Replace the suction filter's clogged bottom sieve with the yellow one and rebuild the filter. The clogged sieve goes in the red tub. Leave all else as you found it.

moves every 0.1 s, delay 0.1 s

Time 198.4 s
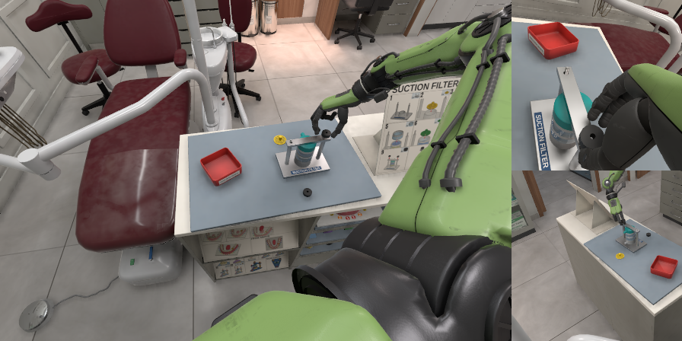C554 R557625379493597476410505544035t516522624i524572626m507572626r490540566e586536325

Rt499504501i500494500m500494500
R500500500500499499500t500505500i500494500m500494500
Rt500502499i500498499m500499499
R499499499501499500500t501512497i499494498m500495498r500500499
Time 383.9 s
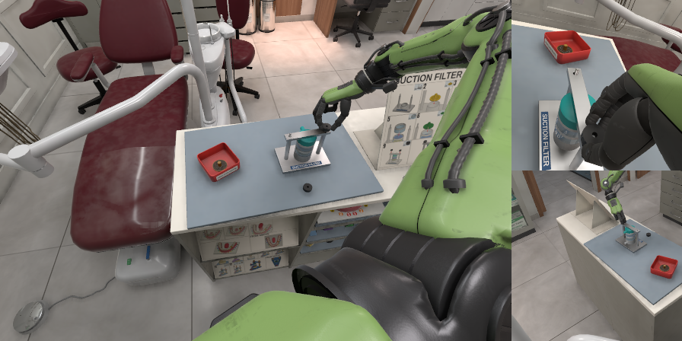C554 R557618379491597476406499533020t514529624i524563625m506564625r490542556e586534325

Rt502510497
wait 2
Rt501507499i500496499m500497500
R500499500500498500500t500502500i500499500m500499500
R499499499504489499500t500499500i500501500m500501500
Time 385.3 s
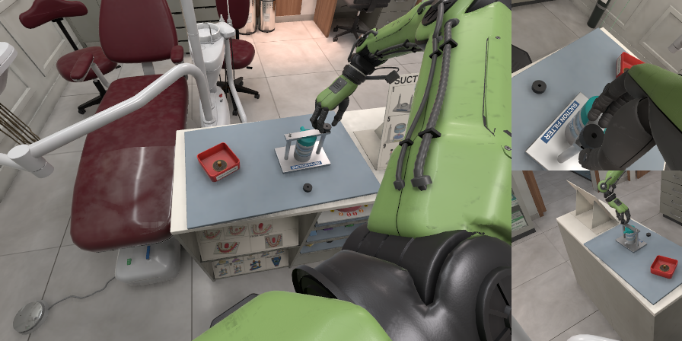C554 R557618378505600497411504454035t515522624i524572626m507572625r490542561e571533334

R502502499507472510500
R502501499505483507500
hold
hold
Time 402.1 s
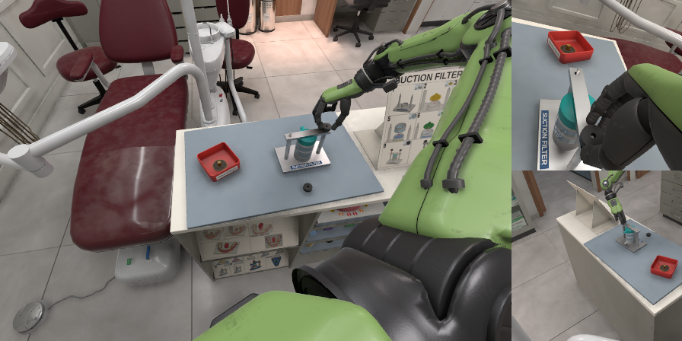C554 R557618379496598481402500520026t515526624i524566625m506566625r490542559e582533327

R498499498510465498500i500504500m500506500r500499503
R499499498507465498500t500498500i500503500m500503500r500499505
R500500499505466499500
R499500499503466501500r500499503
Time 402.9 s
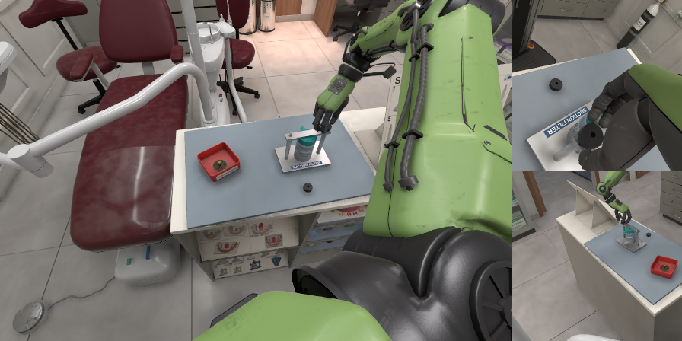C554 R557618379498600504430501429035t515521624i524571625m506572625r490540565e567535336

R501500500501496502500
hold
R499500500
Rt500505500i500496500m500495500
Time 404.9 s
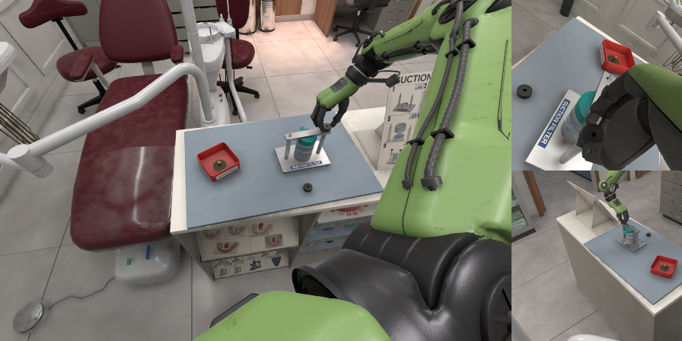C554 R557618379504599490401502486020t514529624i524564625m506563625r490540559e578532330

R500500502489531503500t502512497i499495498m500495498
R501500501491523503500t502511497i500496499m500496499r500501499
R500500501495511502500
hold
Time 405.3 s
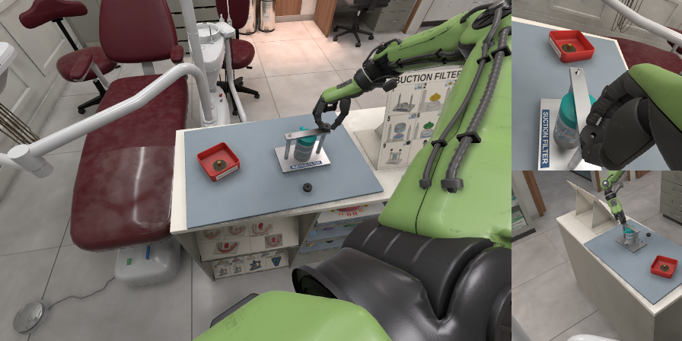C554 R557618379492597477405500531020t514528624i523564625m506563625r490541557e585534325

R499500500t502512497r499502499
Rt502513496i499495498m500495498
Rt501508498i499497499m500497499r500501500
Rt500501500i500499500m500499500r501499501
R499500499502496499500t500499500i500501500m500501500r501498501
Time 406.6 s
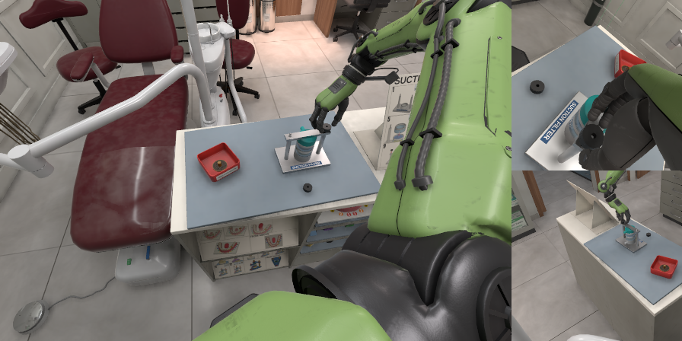C554 R557618378506600497410504457035t515522624i524571625m506571625r491540563e572532333

R502500500506470509500
R503501499506476510500
R502500499504487506500
hold
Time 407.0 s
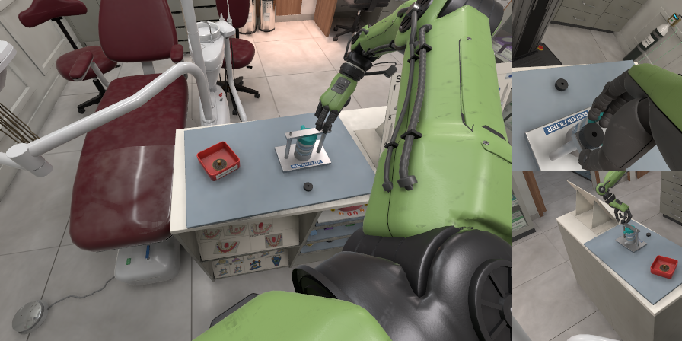C554 R557617379494600505435500424036t515522624i524572625m506572625r491541565e567534336

hold
hold
Rt500505500i500496500m500496500
hold
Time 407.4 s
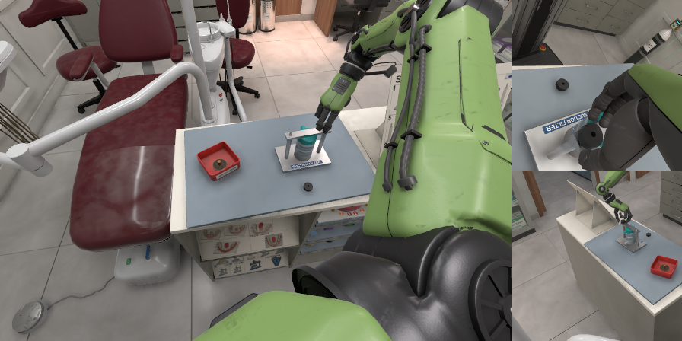C554 R557617379494600506435500424034t515522624i524571625m506571625r491541565e567534336

R500500499500501499500i500496500m500496500
Rt500504500i500496500m500496500
R499500500499501499500t500504500i500496500m500496500
R499500500499501499500t501500500i500501500m501500500
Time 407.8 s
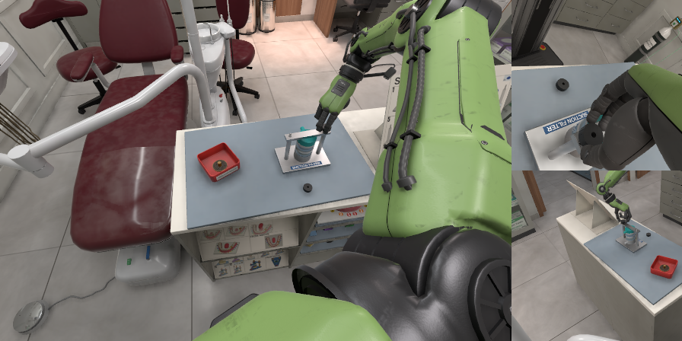C554 R557618379495600505434501425023t515528624i524566625m506566625r491541565e567535336

R500500501500502499500t501513496i499495499m500495498r500500499
R500500500499503498500t503530488i498486495m500487494r499500497
R499499500497511495500t505541479i497478492m499480490
R497499500495521491500t506539480m499481491r500500497
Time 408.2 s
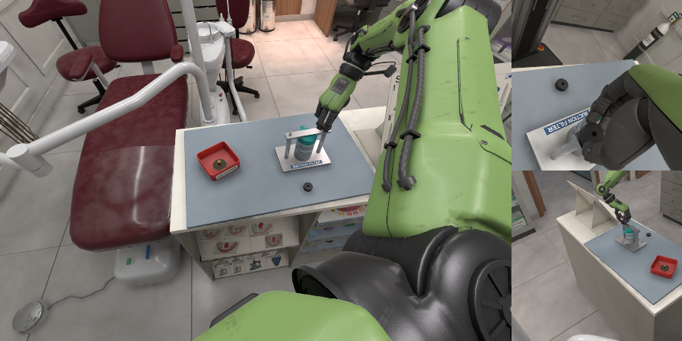C554 R557617379498600503430501428019t515531623i524565625m506565624r490541564e566534336

R498499500495528493500t506538481r500500497
R499499500496532496500t505535484i496483494m499482493
R499499500496534499500t505531487i497487496m500486495r500500497
R500499501496534501500t505525491i497490497m500489496r500501497
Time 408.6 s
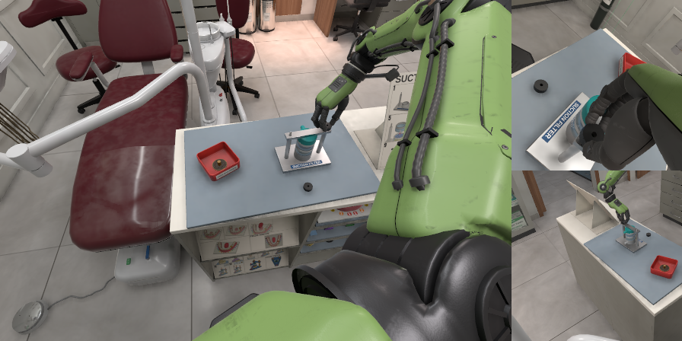C554 R557617378506600495407503464018t514531624i524563625m506564624r490541560e571532333

R500500501493534501500t504518494i498493498m500492498
R500500501490535502500t504513496i498494498m500495498r500501498
R500500501490532502500t503509498i499496499m500497499r500501498
R500500502491526502500t502507499i499497499m500498500
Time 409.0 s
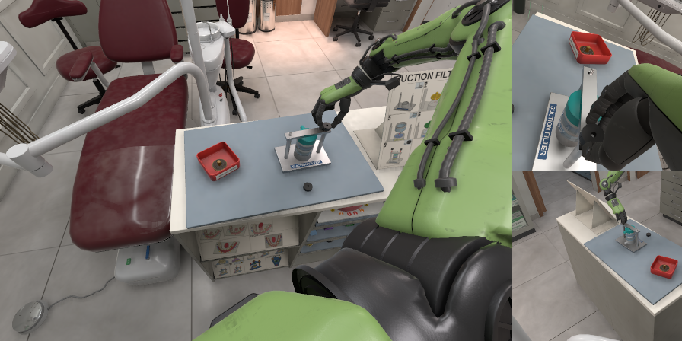C554 R557618379497598482401500516020t515530624i524565625m506564624r490542557e582533327

R500500501494515502500t502511497i499495498m500497499r500501499
Rt503516496i499493498m500495499
Rt503516495
Rt503519494i499491498m500494498
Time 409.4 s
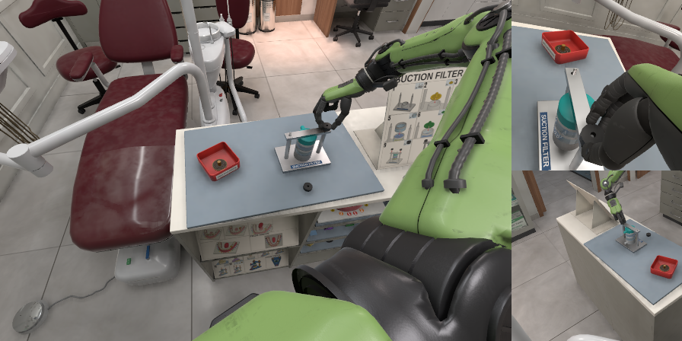C554 R557618379491597476406500534020t515530624i524565625m506564624r490543556e586534325

hold
Rt503518494i498492497
Rt503516495m500495498
Rt501508498i499496499m500497499
Rt500501500i501500500m500500501
R499499499502494499500t500499500i501501500m500502500
R498499498506484498500t500498500i500503500m500503500
R498500498510474497500t500497500i500504500m500504500
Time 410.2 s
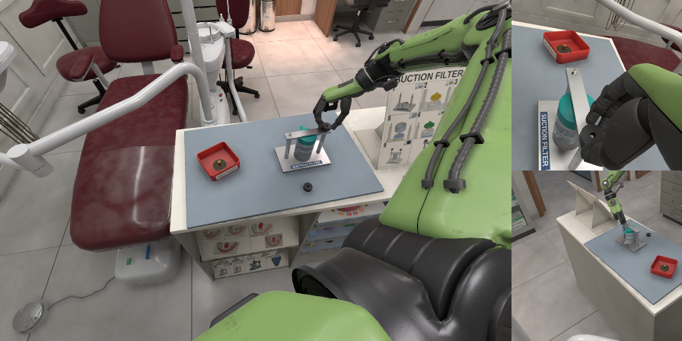C554 R557617379492597477405500530022t515528624i524566625m506564625r490543556e585534325

R498499498511467497500t500495500i500506500m500506500r500499502
R498499498509465498500t500495500i500504500r500498506
R499500498507466498500t500497500m500503500r500497507
R500500498505467499500m500501501r500498506
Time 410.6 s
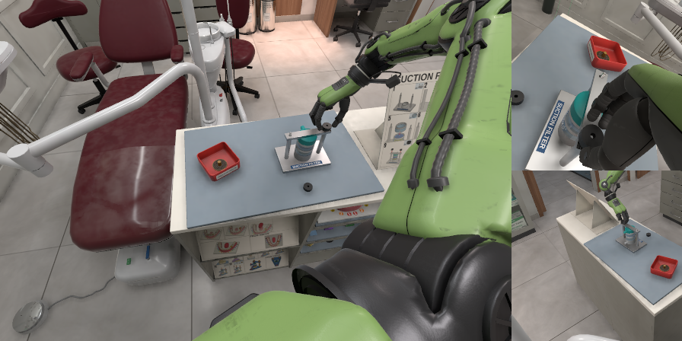C554 R556617379504600492402503478034t515522624i524571625m506571625r490541560e575532332

R500499499503467501500r500500504
R500500499504467504500r500500503
R501500499507469509500
R502500499506478509500
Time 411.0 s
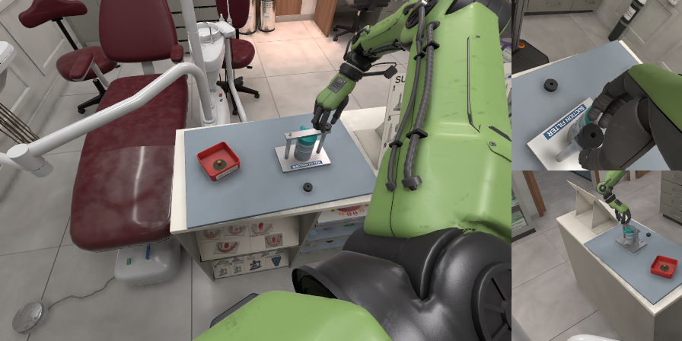C554 R557617379501600501425502434035t515522624i524572625m506571626r490540565e567534336

R502500499503490505500
hold
hold
Rt500504500i500496500m500495500
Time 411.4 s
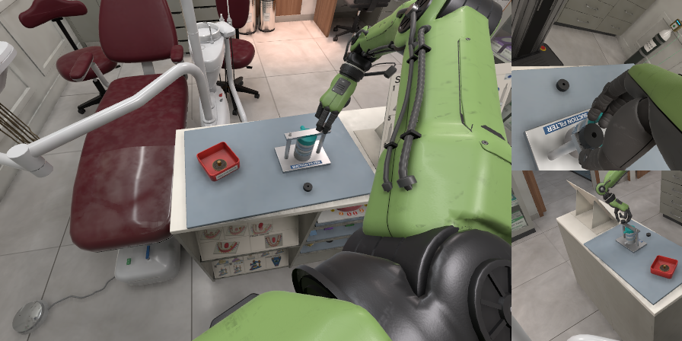C554 R557617379494600505435500424035t515522624i524572625m506571626r490540566e567535336

Rt500505500
R500500500500501499500t500505500i500495500m500494500
Rt500504500i500495500m500496500
R500500500500501499500t500504499i499498500m500497499
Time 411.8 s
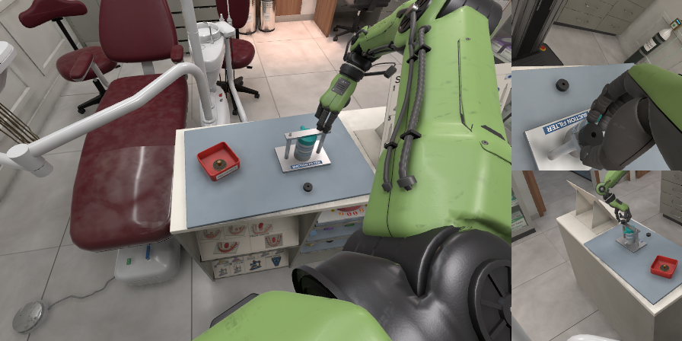C554 R557617379494600505434500425026t515526624i524568625m506566626r490540566e567535336

Rt502523493i498490497m499489495r500501498
R499500500499502499500t504537483i497482493m499481491r500500497
R499499500499504498500t505537483i498482493m499481491r500500497
R498499500497511495500t503533486i498484495m499483493r500500497
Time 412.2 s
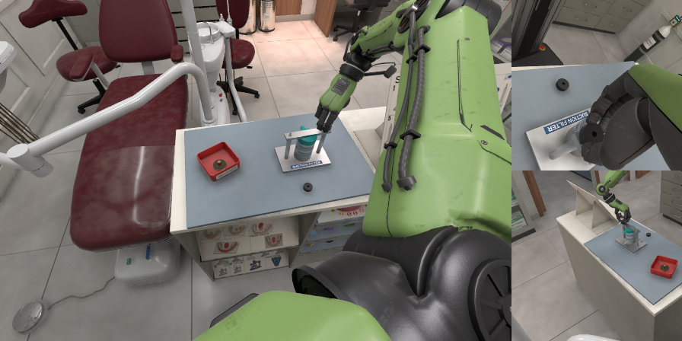C554 R557618379496600504432501426019t515530624i523564625m506564625r490540563e566534336

R497499500495520491500t502526490i498487496m499485494r500500497
R498499500495528493500t501518494i498492498m500490497
R499499501496532496500t501516495i499494498m501492497r500501497
R500499501496534499500t500511497i499496499m501495499
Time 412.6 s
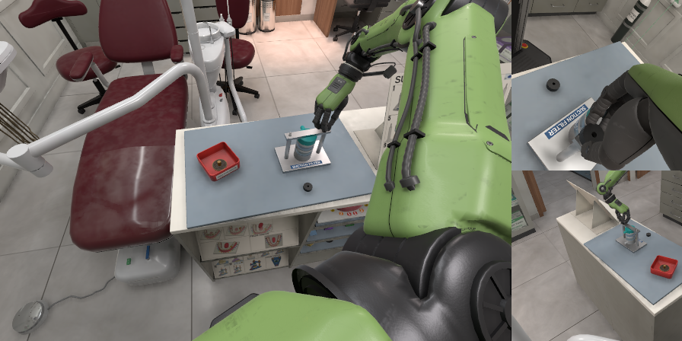C554 R557618379506600497412504453019t515529624i523563625m506564625r490540560e571532333

R500500501496534501500t500507498i500498499m500496499r500501497
R500500501493535502500t500505499i500499500m500497500r500501498
R501500502490535502500m500497499r500501499
R501500502490531503500t501508498m500496499
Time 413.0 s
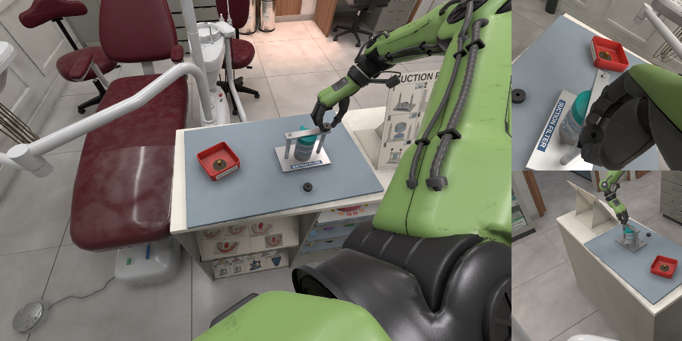C554 R556617379500599486400501503021t514528624i524564625m506564625r490542557e582532328

R501501502491526503500
R500500501494515502500t501508498m500497499
R500500500
hold
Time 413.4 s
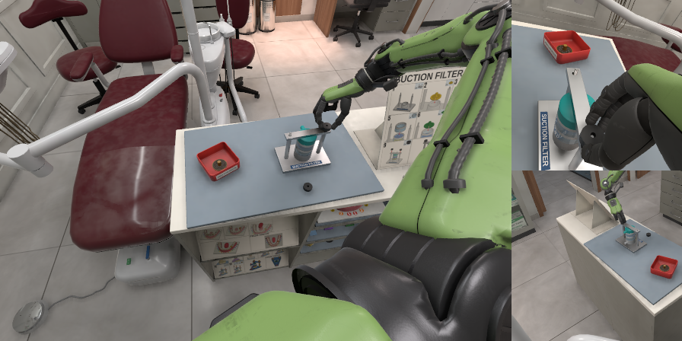C554 R557617379491597476406499533021t514528624i524564625m507564625r490542557e585534325

R499500500500500500500t501508498i499498499m499496498r500501499
Rt502510498i499497499m499495499
hold
Rt502512497i500496499m500495498
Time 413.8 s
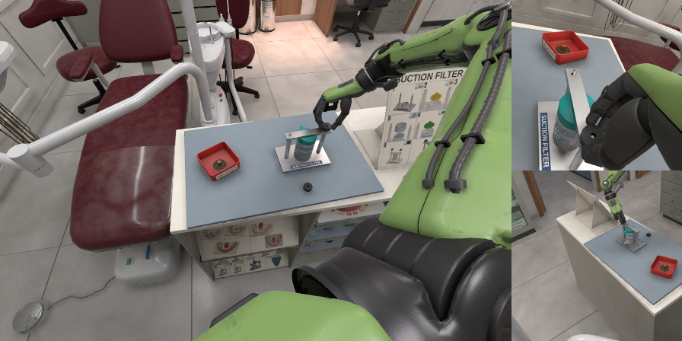C554 R557617379491597476406499534021t514528624i523564625m506564625r490543556e586534325

Rt501509497i500497499m500496498
Rt500503500i500499500m500499500
R499500500501498499500t500499500i500501500m500501500
R499500499504489498500t500498500i500503500m500502500
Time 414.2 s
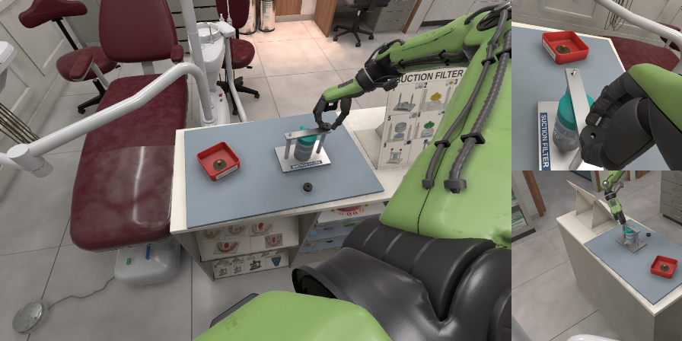C554 R557617379491597476406499533022t514527624i524564625m506564625r490543556e586534325

R499500498508479497500t500497500i500504500m500504500
R498499498510471497500t500496500i500505500m500505500
R498499498510466498500t500496500i500505500m500506500r500498504
R499499497508465498500r500499505
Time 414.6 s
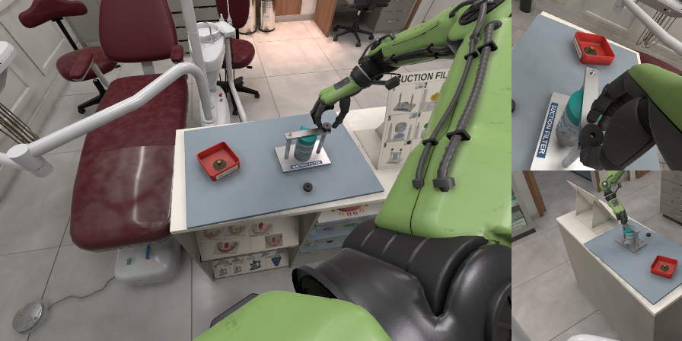C554 R556617379502599489400501492032t515523624i524569625m506570625r490543557e579532329

R499499498506466499500r500499505
R499500499504466500500i500501500r500499505
R500500499504467502500r500499505
R501500499505469506500r500499504
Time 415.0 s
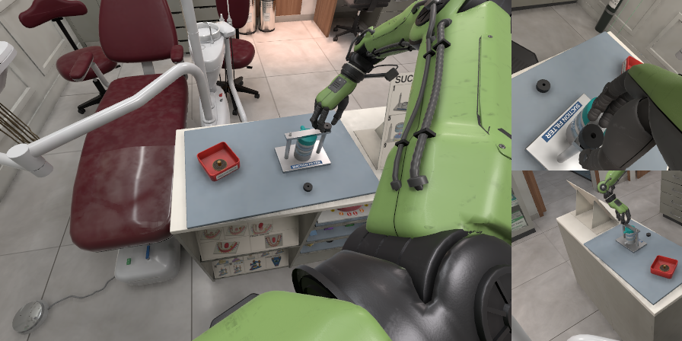C554 R556617379505600498414504449035t515522624i524571625m506572625r490541563e570532334

R502500499507472510500
R502500499505483508500
hold
R500500500
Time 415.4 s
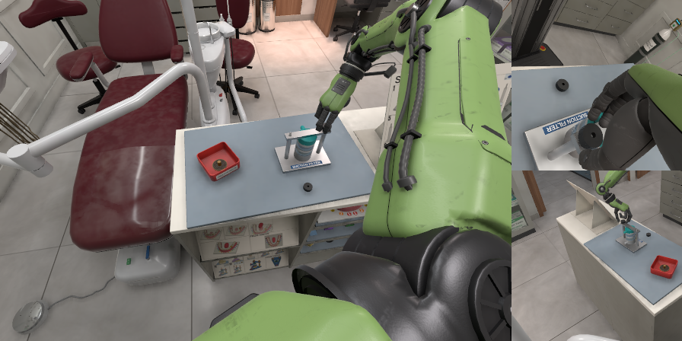C554 R557617379494600506435500424035t515522624i524572625m506572625r490541566e567534336

hold
Rt500504500i500497500m500496500
Rt500505500i500496500m500495500
Rt500505500i500496500
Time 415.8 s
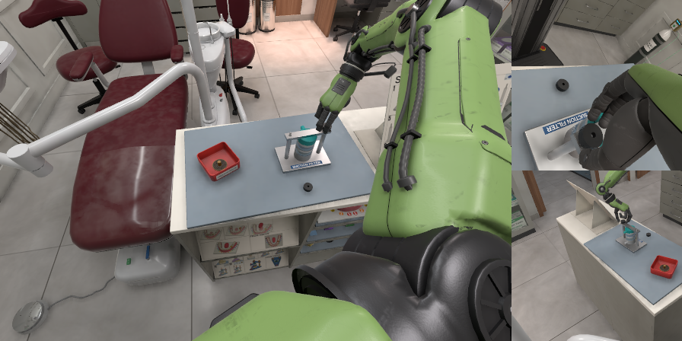C554 R557617379494600505435500424030t515524624i524569625m506569625r490541566e567535336

R500500500500501499500t500505500i500496500m500495500
Ri500496500
R499500500500501499500t501511497i499495499m500495498r500500499
R499500500500501499500t503526491i498488497m499488495r500500497
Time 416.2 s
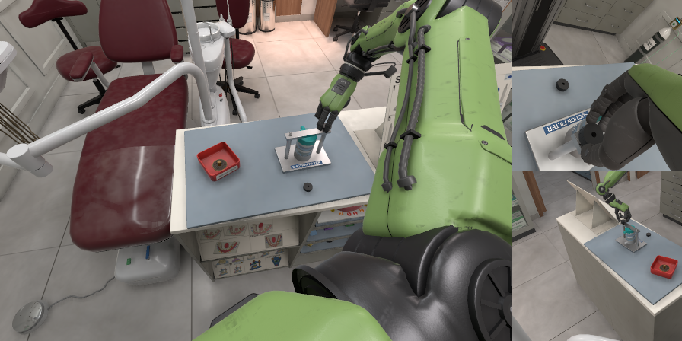C554 R557618379495600505434501425022t515529624i524566625m506565625r490541566e567535336

R500500500499502499500t504534486i497484495m499485493
R499499500499503498500t504530487i498485495m499487494r500500497
R498499500497511495500t504528489m500487495r500500497
R498499500495521492500t504524491i498487496m500489496
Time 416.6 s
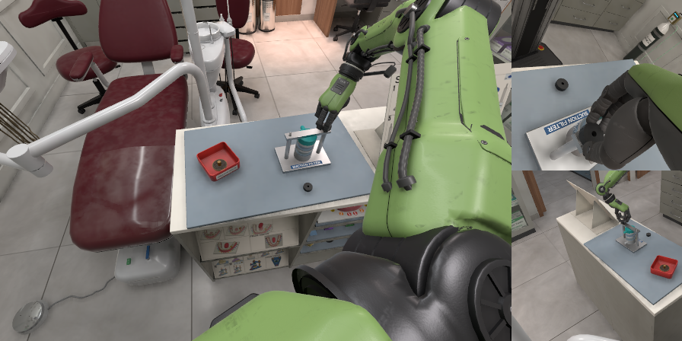C554 R557618379498600504430501428018t514531624i524565625m505563624r490541562e566535336

R498499500495528493500t503522492i498489496m500490496r500500497
R499499500496532496500t503517495i499491498m500493498r500501497
R500499500496533499500t502513496i499494498m501496499
R500499500495534501500t502510498i499496499m501497500r500501497
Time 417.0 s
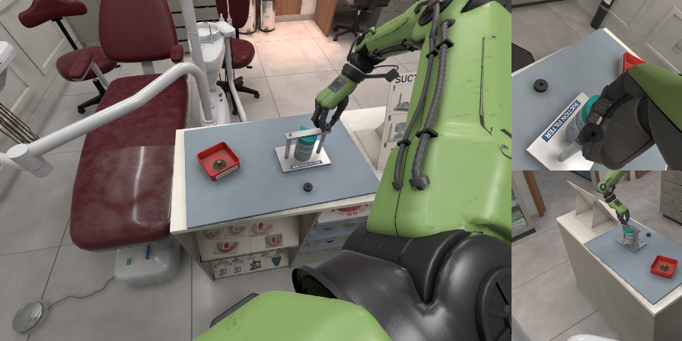C554 R557618379506600495407504464019t514530624i524565625m505563624r490541559e571532333

R500500501493535502500t502507498i499497499m501498500r500501498
R500500501491535502500t502506499m500499500r500501499
R501500501489532503500t502505499i500498500
R501500501490526503500t503506499r500500502
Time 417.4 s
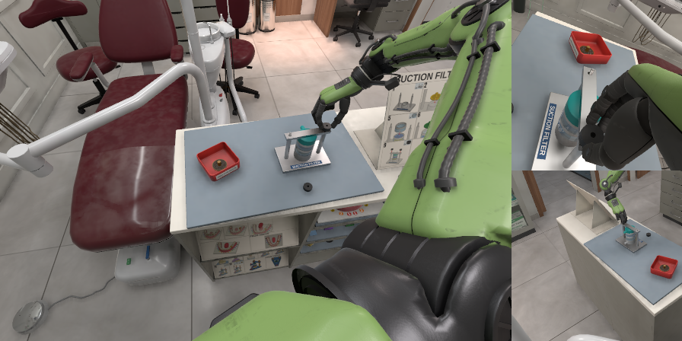C554 R557617379496598480402500521021t513529625i524565625m506564625r490542557e584533326

R500500501494515502500t503507498i500498499
hold
Rt503506499
Rt503509498i499497499m500497499
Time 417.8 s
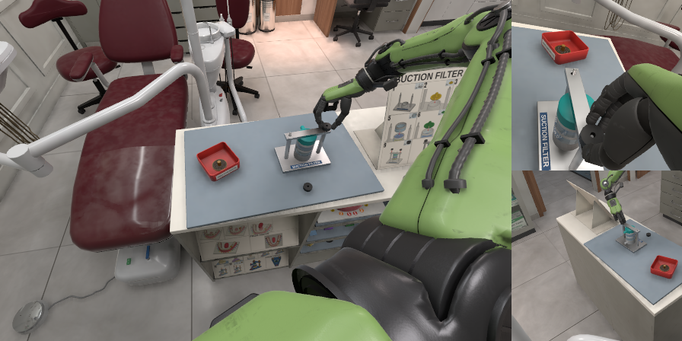C554 R557618379491597476406500534021t514528624i524565625m506564625r490542558e586534325

Rt504515496i499495499m500495498
Rt502511497i499496499m500496499
Rt500502500i500499500m500499500
R499500499501497499500t500498500i500501500m500502500
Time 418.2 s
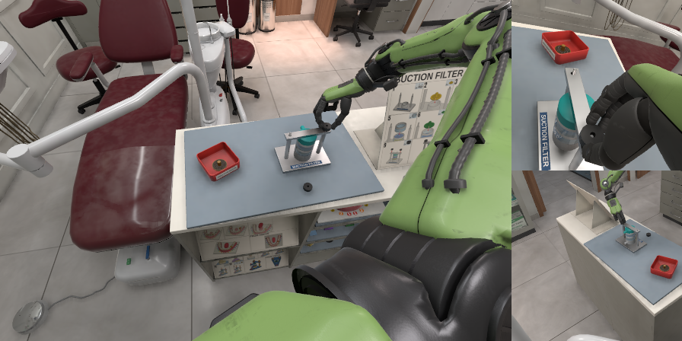C554 R557618379491597476406499534020t514529624i523564625m506563625r490542558e586534325

R498499498505487498500t500497500i500503500m500503500
R498499498509476497500t500496500i500504500m500505500
R499500498511469497500t500494500i500506500m500506500r500500501
R499500498510466498500t501496500i500504500m500505500r500499504
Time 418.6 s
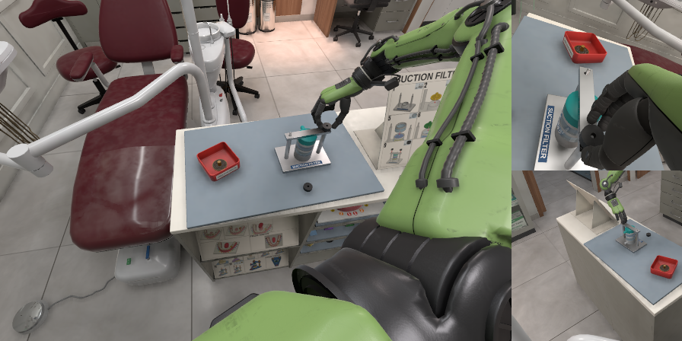C554 R557617379500599486400501502030t513524624i524569625m506569625r490542558e581532328

R499499498508466498500r500499505
R499499499505466499500r500499505
R499500499504466500500t501500500i500501500r500499504
R500500499504467503500
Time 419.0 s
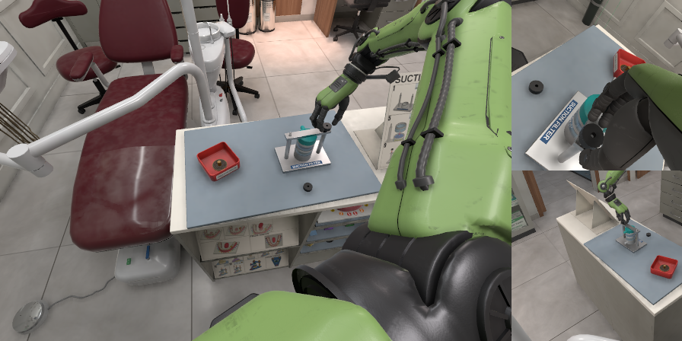C554 R557617379506600497412504452035t514522624i524571625m506571625r490541564e570533334

R501500499506469507500
R502500499507474510500
R502500498504486506500
R501500499501496502500
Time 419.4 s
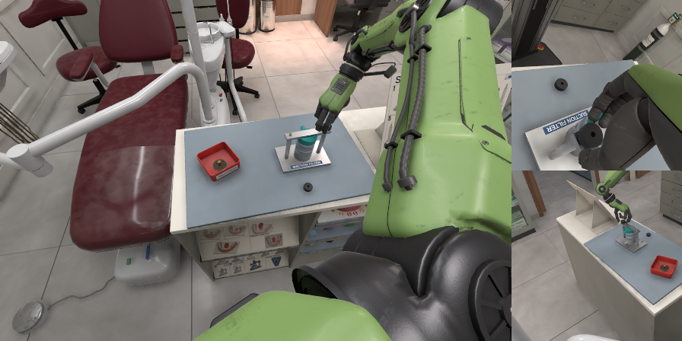C554 R557617379494600505435500424035t515522624i524572625m506571625r490540566e567535336

R499500500
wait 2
Rt500502500m500499500
Rt500505500i500496500m500496500
R500500500500501499500t500505500
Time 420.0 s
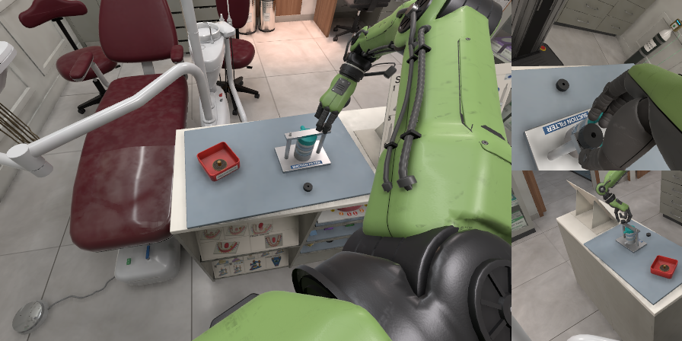C554 R557618379494600505435500424035t515522624i524572625m506571625r490540566e567535336

Rt500505500m500496500
R500500500500501499500t500504500i500496500m500496500
R500499500500501499500m500496500
R499499500499502499500t500499500i500496500m500500501
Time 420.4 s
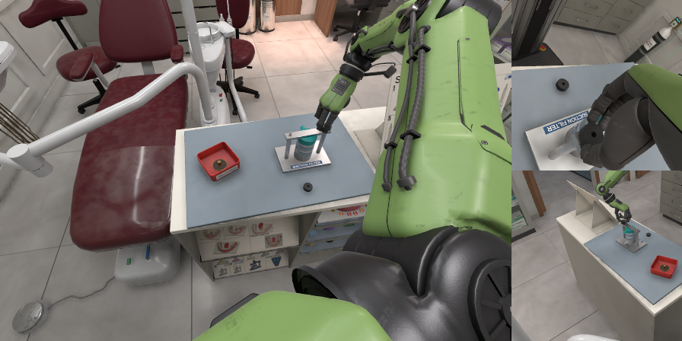C554 R557618379495600505434501425024t515528624i524567625m506566625r490540566e567535336

R499500500499504498500t501517495i499494498m500492497r500500499
R499500500497511495500t504533486i498486495m499485493r500500497
R498499501495520492500t503531487i498488495
R498499500495528493500t503524491i499490497m499488495r500500497
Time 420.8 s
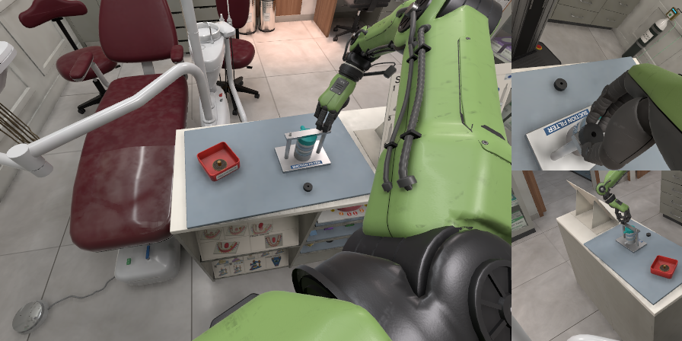C554 R557618379499600503428502431019t515530624i524565625m506565625r490540565e567534336

R499499500496532496500t503523492i498490497r500500497
R499499500496534499500
R500499500495534501500t503524491r500500497
R500499501493535502500t503523491m500490496r500501497
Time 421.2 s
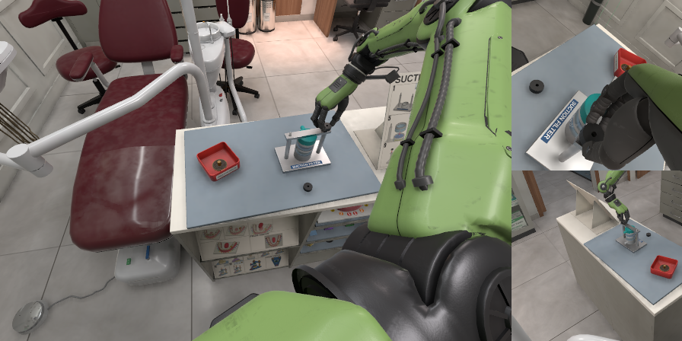C554 R557618379505600492403503477019t515531624i523564625m505564624r490540560e577532330

R500499502491535502500t503520493i499492498m500491497
R500499502490532503500t503519494m500492497r500501498
R500499501490526503500t502518495i499492498r500501498
R499499501494515502500t502517495i499493498m501493498
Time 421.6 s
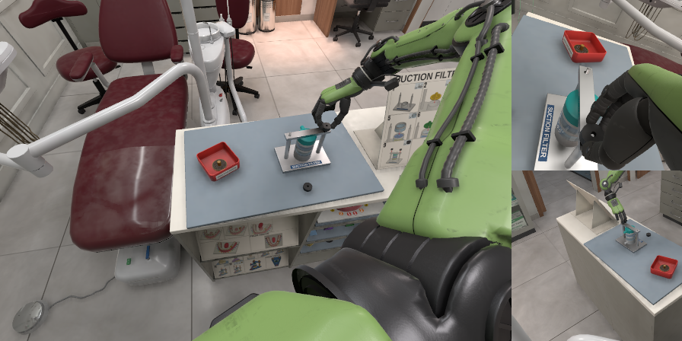C554 R557618379496598480402500521019t515530624i524565625m505564624r490541558e584533326

Rt502516495i499494498m501494498r500501499
Rt502514496i499496499m500495499
Rt502512497m500496499
Ri499497499
R499500500t501508498i499498499m500497499
Rt500503500i500499500m500499500
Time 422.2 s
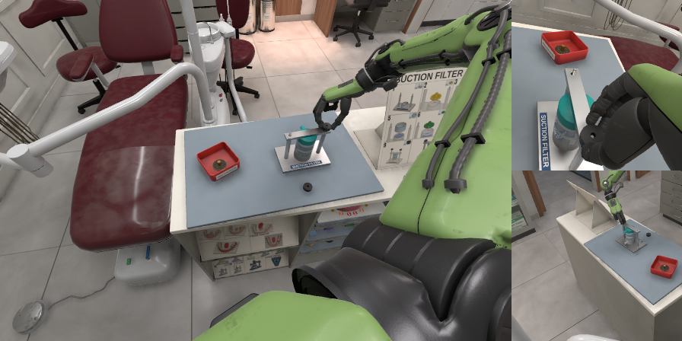C554 R557618379491597476406499534021t515529624i524565625m506564625r490543556e586534325

R499500499501497499500t500499500i500501500m500501500
R499499499505487498500t500498500i500502500m500502500
R498499498509477497500t500497499i500504500m500504500
R498500497510470497500t500496499i500505500m500505500
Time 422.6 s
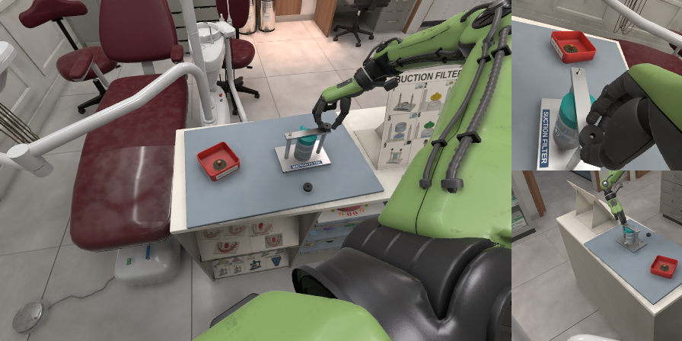C554 R557617379497598482401500516026t515526625i524567625m506566625r490543556e583533327

R499499498510466497500t500494499m500505500r500498505
R499499498508465498500t500496500i500503500r500499505
R499500498505466499500t500498500r500499505
R499500499504467500500r500499505
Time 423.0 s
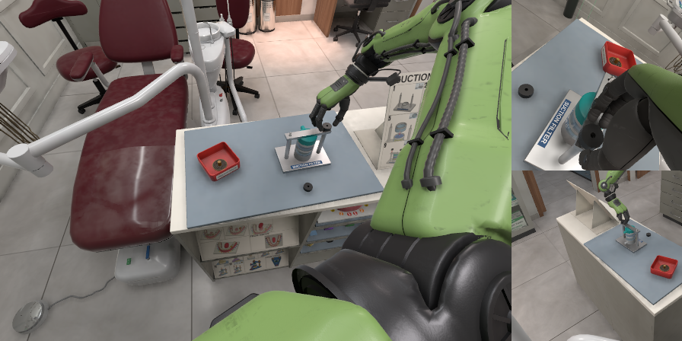C554 R557617379506600495406503465035t515521624i524571625m506571625r490541561e573532332

R500500499504467502500t500501500r500499505
R501500499506468507500
R502500499507473510500
R502500498504485507500m500501500
